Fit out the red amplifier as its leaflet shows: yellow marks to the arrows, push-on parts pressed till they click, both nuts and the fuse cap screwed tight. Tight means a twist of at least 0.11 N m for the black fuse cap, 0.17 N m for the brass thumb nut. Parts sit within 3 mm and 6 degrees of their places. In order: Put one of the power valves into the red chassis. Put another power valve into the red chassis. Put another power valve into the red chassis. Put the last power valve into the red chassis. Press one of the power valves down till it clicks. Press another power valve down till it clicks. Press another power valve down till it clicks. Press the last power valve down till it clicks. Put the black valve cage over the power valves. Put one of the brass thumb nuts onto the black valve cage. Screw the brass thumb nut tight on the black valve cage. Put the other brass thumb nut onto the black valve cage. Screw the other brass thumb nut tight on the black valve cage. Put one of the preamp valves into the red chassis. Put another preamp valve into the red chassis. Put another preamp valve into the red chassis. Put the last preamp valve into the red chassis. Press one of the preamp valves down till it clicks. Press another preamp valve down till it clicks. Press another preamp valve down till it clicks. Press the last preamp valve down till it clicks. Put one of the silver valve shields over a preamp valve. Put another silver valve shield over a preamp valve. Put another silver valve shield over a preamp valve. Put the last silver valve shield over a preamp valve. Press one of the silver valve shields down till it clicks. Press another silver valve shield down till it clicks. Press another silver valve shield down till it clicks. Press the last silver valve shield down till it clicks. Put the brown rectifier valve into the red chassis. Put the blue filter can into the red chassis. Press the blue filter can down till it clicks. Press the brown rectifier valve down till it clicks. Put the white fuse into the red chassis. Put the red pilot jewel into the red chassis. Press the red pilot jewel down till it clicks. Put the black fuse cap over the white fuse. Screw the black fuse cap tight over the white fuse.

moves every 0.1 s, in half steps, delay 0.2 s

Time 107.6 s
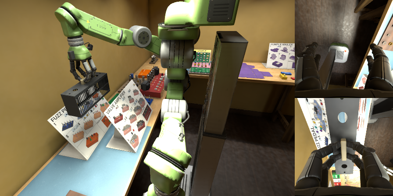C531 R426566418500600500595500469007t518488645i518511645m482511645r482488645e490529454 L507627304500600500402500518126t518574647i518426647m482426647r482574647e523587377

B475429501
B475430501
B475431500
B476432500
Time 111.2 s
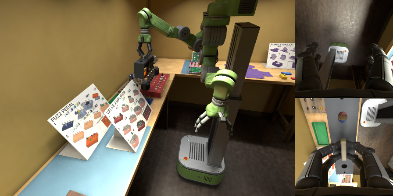C531 R490575530495600497596504473007t518488645i518511645m482511645r482488645e560544555 L570627388500600500402500518126t518574647i518426647m482426647r482574647e585588460

R516528611503498498500
R516528611502504496500
R516524611502508496500
R516522611502510496500
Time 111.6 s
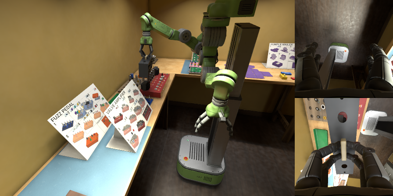C531 R493582553495600498598504483007t518488645i518511645m482511645r482488645e566550566 L570627388500600500402500518126t518574647i518426647m482426647r482574647e585588460

R516516611502510496500
R519516611501510494500
R520516610501508494500
R519516609501506497500
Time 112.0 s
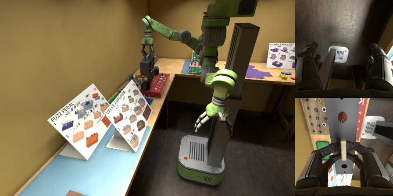C531 R495588576498600499597502477007t518488645i518511645m482511645r482488645e569552576 L570627388500600500402500518126t518574647i518426647m482426647r482574647e585588460

R519518604502506499500
R518522593502506499500
R515522564
R509520540
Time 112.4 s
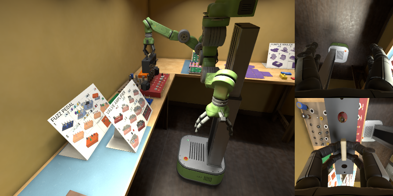C531 R499592599501600499596499472007t518488645i518511645m482511645r482488645e570554585 L570627388500600500402500518126t518574647i518426647m482426647r482574647e585588460

R505512516
R502504503
R503498498500502500500
hold
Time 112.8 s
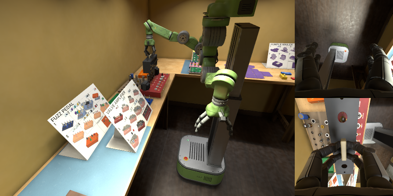C531 R500597609501600499596499470007t518488645i518511645m482511645r482488645e571557589 L570627388500600500402500518126t518574647i518426647m482426647r482574647e585588460

hold
hold
R502510503
R503526505
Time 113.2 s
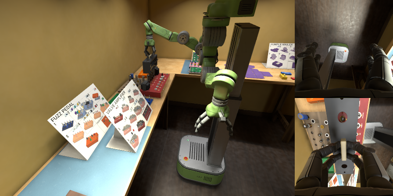C531 R500597608501600499595499470007t518488645i518511645m482511645r482488645e571557589 L570627388500600500402500518126t518574647i518426647m482426647r482574647e585588460

R505542504
R504552502501502502500
R504558500
R504558500
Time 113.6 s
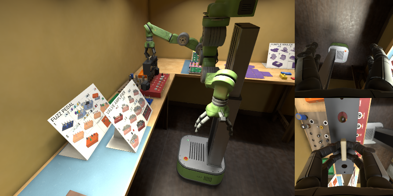C531 R500603609501600499595498470007t518488645i518511645m482511645r482488645e571561589 L570627388500600500402500518126t518574647i518426647m482426647r482574647e585588460

R503556501
R503554501
R503548501
R503538501t500528483r500543467
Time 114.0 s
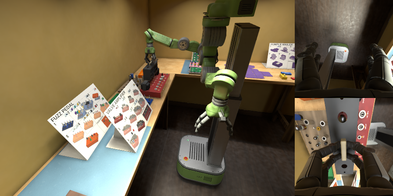C531 R500615609501600500595499469007t518488645i518511645m482511645r482488645e572570589 L570627388500600500402500518126t518574647i518426647m482426647r482574647e585588460

R503524501
R504510500
R503498501
hold
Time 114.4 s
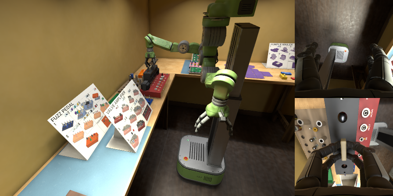C531 R500625609501600500595499469007t518488645i518511645m482511645r482488645e573576588 L570627388500600500402500518126t518574647i518426647m482426647r482574647e585588460

hold
hold
hold
hold
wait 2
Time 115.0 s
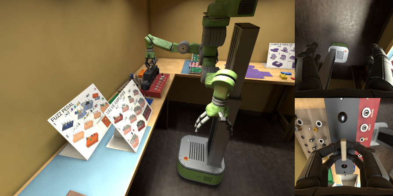C531 R500625609501600500595499469007t518488645i518511645m482511645r482488645e573577588 L570627388500600500402500518126t518574647i518426647m482426647r482574647e585588460

R501502502500498500500
R501506502
R503510501
R503510501
R503512501
R503512501
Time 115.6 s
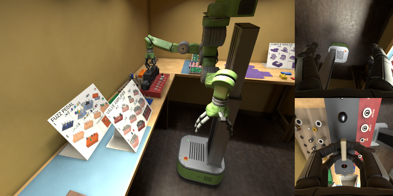C531 R500626609501600500595499470007t518488645i518511645m482511645r482488645e573577588 L570627388500600500402500518126t518574647i518426647m482426647r482574647e585588460

hold
hold
R503496501
hold
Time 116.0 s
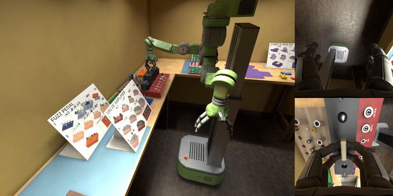C531 R500630609501600500595499470007t518488645i518511645m482511645r482488645e573579588 L570627388500600500402500518126t518574647i518426647m482426647r482574647e585588460

R503498501t500522488i500464475m500464476r500535477
R503498501t500508497i500486494m500486494r500514495
Rt500499500i500500501m500500501r500500501
Rt500499500i500501500m500501500r500499500
Rt500499499i500501499m500501499r500499499
Rt500499499i500501499m500501499r500499499
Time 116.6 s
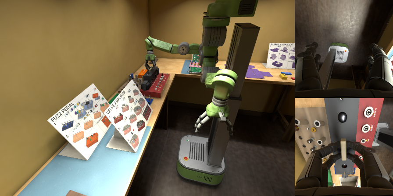C531 R500630609501600500595499470011t518486645i518512646m482513646r482486646e573579588 L570627388500600500402500518126t518574647i518426647m482426647r482574647e585588460

Rt500494500i500507500m500507500r500494500
Rt500491501i500511500m500511500r500490500
Ri500510501m500510501r500492501
Rt500496501i500506501m500505501
Rt500499501i500502501
